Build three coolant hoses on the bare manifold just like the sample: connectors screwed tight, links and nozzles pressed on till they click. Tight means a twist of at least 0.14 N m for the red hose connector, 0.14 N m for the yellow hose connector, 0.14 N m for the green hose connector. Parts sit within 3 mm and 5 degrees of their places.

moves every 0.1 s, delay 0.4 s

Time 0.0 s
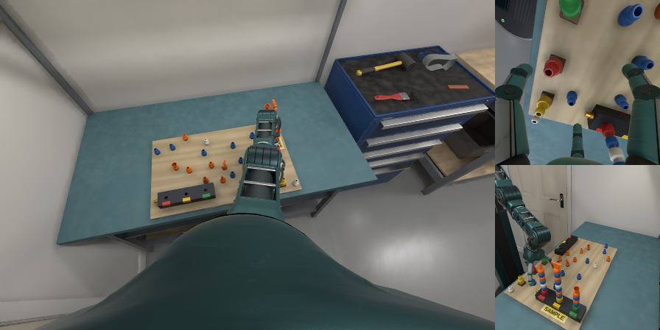C559 R520693360500600500495500600148t500416653i573542653m427542653e511610317

hold
R502499501500497500500t500506500i495497500m505497500
R505498502500491500500t500512500i490494500m510494500
R508496503500487500500t500511500i490494500m510494500
R510496503500484500500t500509500i491495500m509495500
R511496504500483500500t500506500i491495500m509495500
R510496503500483500500t500505500i491495500m509495500
R509496502500482499500t500505500i491495500m509495500
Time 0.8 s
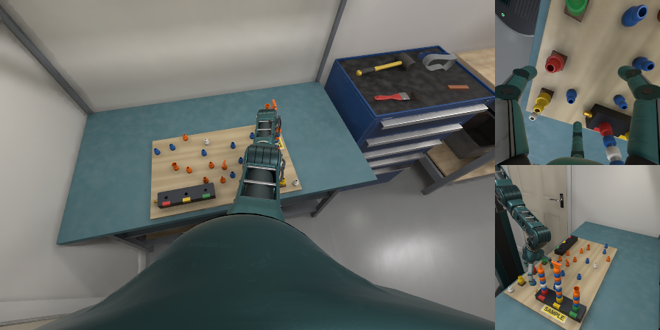C559 R522692360500600500484500599130t500427653i564537653m437537653e511610317

R509497500500482499500t500507500i491495500m509495500
R508496500500483500500t500508500i491495500m509495500
R507496500500484500500t500508500i490494500m510494500
R506497498500484500500t500508500i490494500m510494500
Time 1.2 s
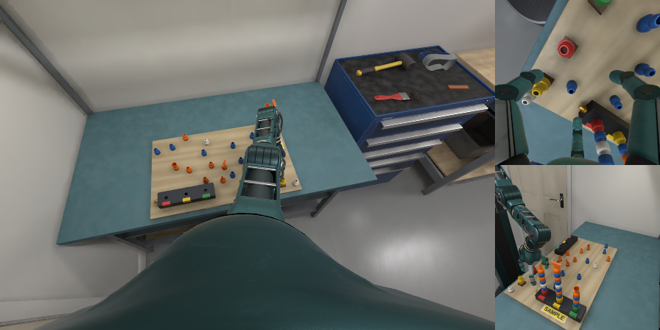C559 R526690362500600500460500592110t500434653i553531653m447531653e511612316

R505498497500484500500t500508500i490494500m510494500
R504499496500486500500t500508500i489494500m511494500
R504499496500487499500t500509500i491495500m509495500
R503499496501488499500t500512500i495497500m505497500
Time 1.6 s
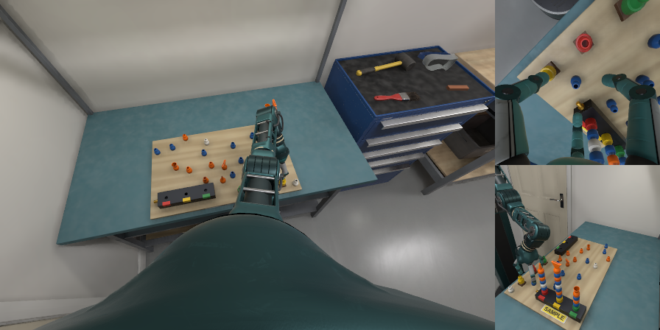C559 R530689361500600500439500580086t500444653i542524653m458524653e511617312

R503499496500489500500t500512500i497498500m503498500
R503499496500489500500t500502499i497498499m503498499
R503499496500490500500t500508497i486492495m514492495
R503501496500491500500t500504500i499500500m501500500
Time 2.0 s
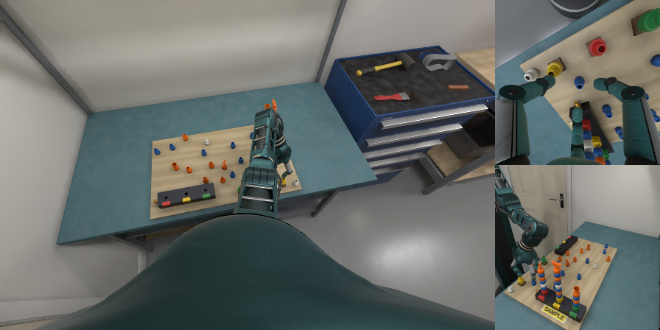C559 R531688360500600500425500566062t500455653i531518653m469518653e510623307

R504501497500492500500t500507499i494497498m506497498
R504501497500492500500t500513497i489494496m511494496
R504500497500492500500t500500501i505503501m495503501
R505501496500492500500
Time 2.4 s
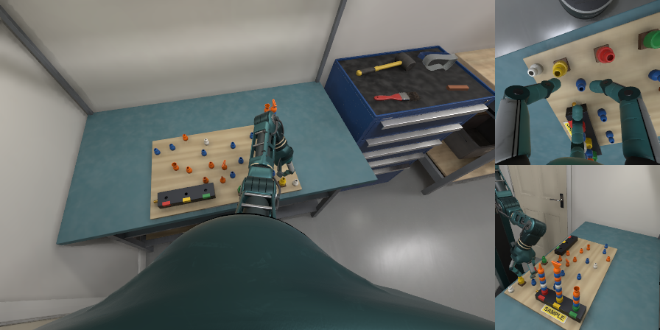C559 R532688358500600500416500555043t500465651i523513650m477513650e509626303

R505501496500493499500
R506501496500494499500
R506501495500495500500
R507501494501495500500
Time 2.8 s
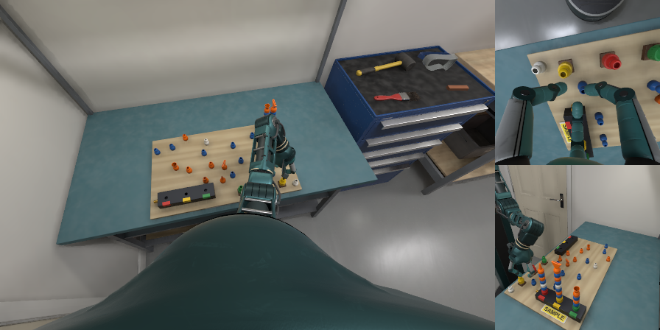C559 R534688357500600500411500545043t500468652i525514651m475514651e509629300

R507501493501495500500
R507502493500496500500
R507501493500497500500
R506501492500497500500
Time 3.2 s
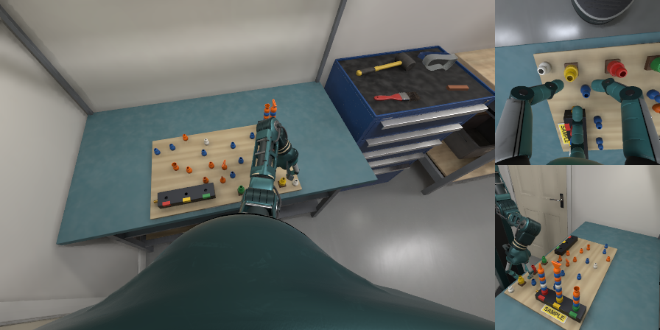C559 R537689355500600500407500537052t500466653i530517652m470517652e510631296

R506501492
R504501495500499500500
hold
R500500500
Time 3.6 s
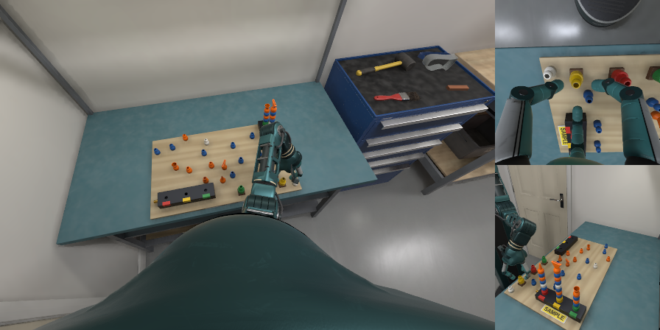C559 R540689352500600500405500532052t500466653i530517652m470517652e511634293

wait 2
R499503500500501500500t500501499
R499519500500510500500t500507499i495497500m505497500
R498535500500518500500t500512500i490494500m510494500
R498532500500515500500t500511500i490494500m510494500
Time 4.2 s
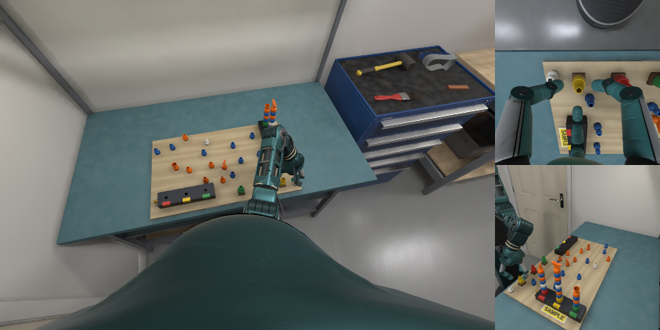C559 R541690350500600500405500532052t500466653i530517652m470517652e511634291

R499518500t500511500i490494500m510494500
R500506500500501500500t500503499i496498499m504498499
Rt500513495i484491492m516491492
Rt500521489i474485483m526485483
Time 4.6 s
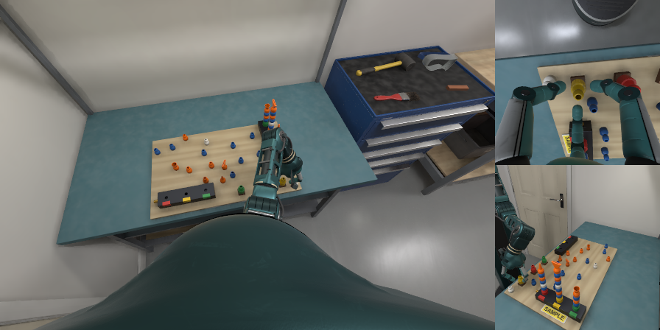C559 R540699350500600500411500546037t500475652i524514652m476514652e512632295

Rt500522488i473484482m526485482
hold
Rm525485483
Rt500520489
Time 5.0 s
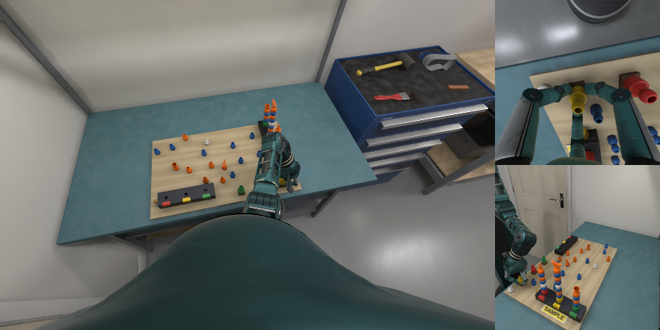C559 R540701350500600500412500548023t500481652i518510652m483510651e512632295

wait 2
R500497500
R500491500e500491500
R500484500e500483501
R500482500e500479501
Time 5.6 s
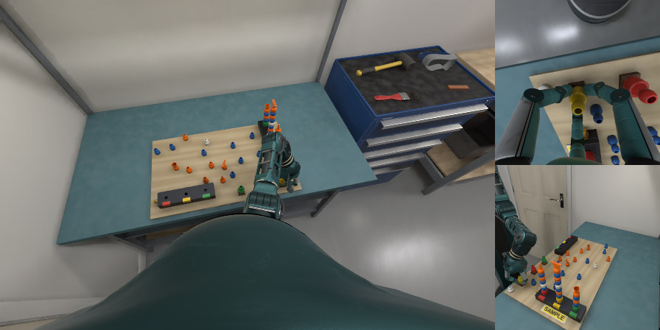C559 R540702350500600500412500548021t500482651i517510651m483510651e512632295

R500486500e500485500
R500493500
hold
hold
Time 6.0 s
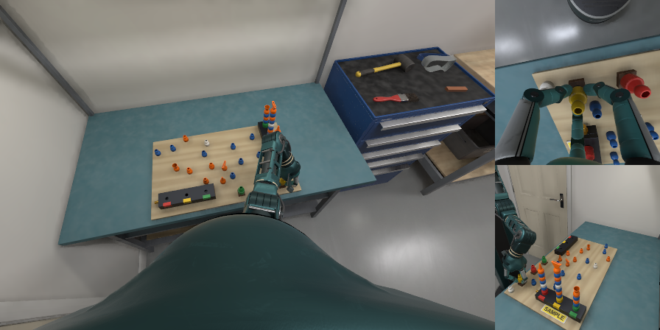C559 R540701350500600500412500548021t500482651i517510651m483510651e512631295

hold
hold
R500492500
R499485500500499500500
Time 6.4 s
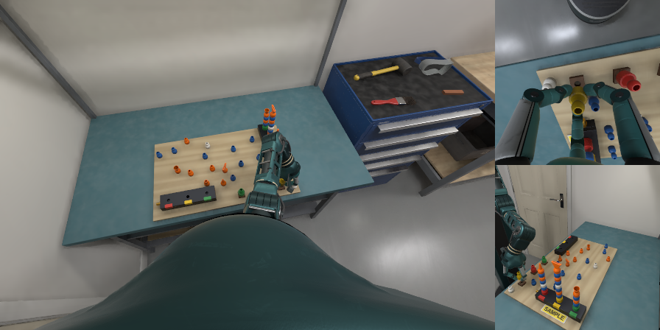C559 R540701350500600500412500548021t500482651i517510651m483510651e512632295

R493485500500493500500
R486488500500486500500
R476489502500476500500
R468488504500469500500
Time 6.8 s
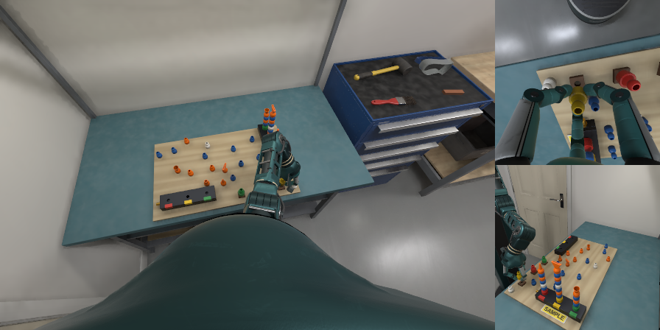C559 R540699351500600500412500548021t500482651i517510651m483510651e512632295

R462489504500465500500
R459491503500464500500t500522488i473484481m527485482
R456496502500463500500t500525485i469482477m530483478
R454499502500463500500t500526484i468481475m531482476
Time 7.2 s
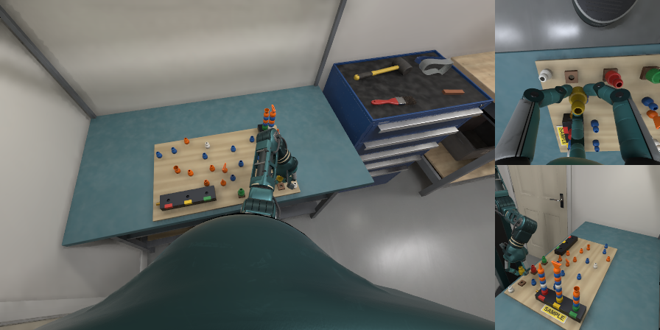C559 R533694351500600500403500525021t500482651i517510651m483510651e506636289

R452502501500463500500t500528482i466480472m534480473
R450504499500463501500
R447506496500463501500
R445507494500463501500
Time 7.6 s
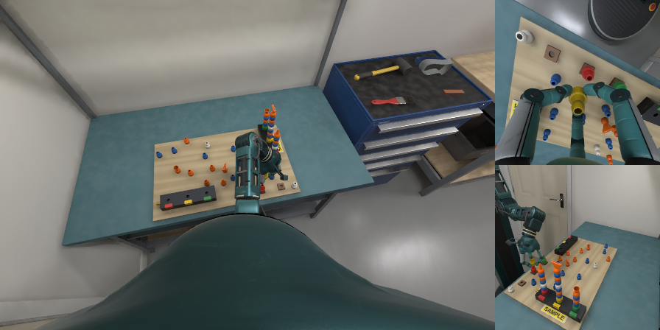C559 R516691352500600500404500473021t500482651i517510651m483510651e500640281

R443506493500462501500
R441505491500462501500
R440503488500462501500
R439501485500462501500
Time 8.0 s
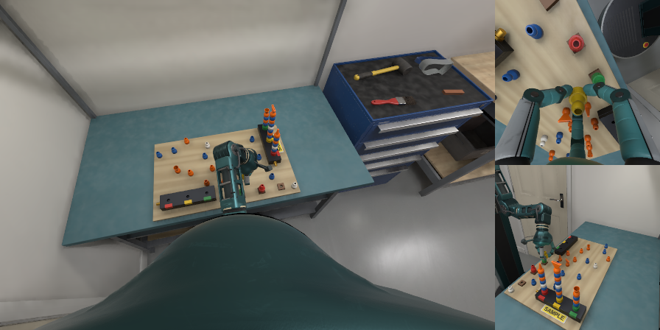C559 R495693352501600499430500428021t500483651i517510651m483510651e495643274

R438498483500462501500
R438496481500462501500
R443495480500465501500
R452496481500471502500
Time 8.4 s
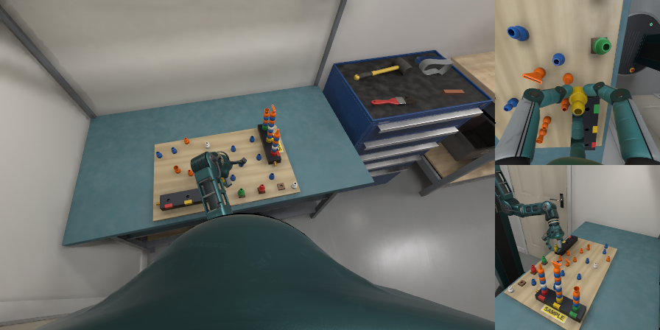C559 R470695347501600499478500402021t500483651i517510651m483510651e491644270

R466498486499480502500
R481501492499488501500
R492504497500494501500
R498506499
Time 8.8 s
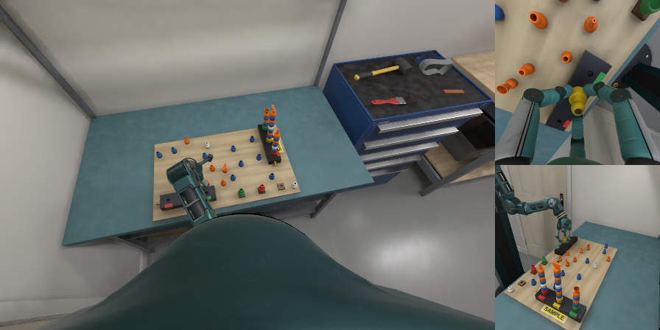C559 R446693339501600500529500404021t500483651i517510651m483510651e487643268

hold
R500502500
hold
R500500500
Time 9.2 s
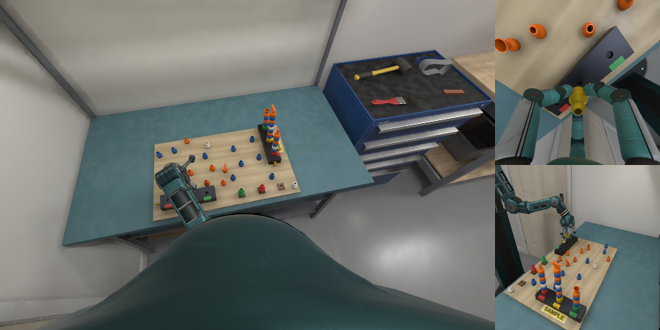C559 R438694336500600500545500410021t500483651i517510651m483510651e486643268

hold
hold
R502507499
R503514499
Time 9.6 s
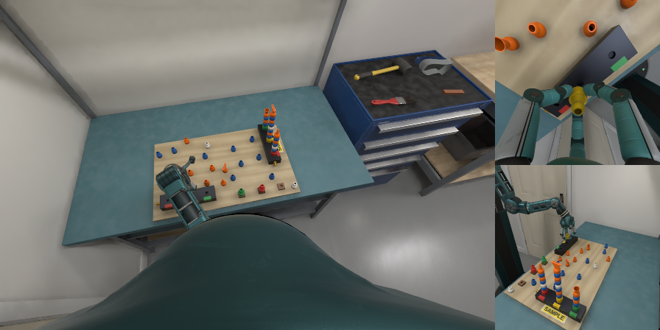C559 R438695336500600500544500410021t500483651i517510651m483510651e486643268

R503515499
R501511500
R500508500
R500506500
R500504501
